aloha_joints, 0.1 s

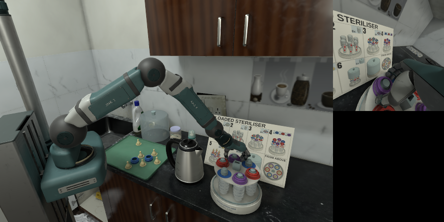R joints 8 55 88 -3 25, 729 -66 172, 13 24 -96, 88 -47 0, 58, tips 16 9 125, 24 83 126, 6 82 125. Torso joints 805. Base. Camera 164 -662 752, 33 86 -38, 92 -38 -7
[0.140, 0.964, 1.542, -0.056, 0.443, 0.61, 0.016, 0.009, 0.125, 0.024, 0.083, 0.126, 0.006, 0.082, 0.125, 0.805, 0.000, 0.000, 0.000]

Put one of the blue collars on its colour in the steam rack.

[0.140, 0.949, 1.548, -0.048, 0.442, 0.61, 0.015, 0.010, 0.125, 0.024, 0.083, 0.126, 0.006, 0.083, 0.125, 0.805, 0.000, 0.000, 0.000]
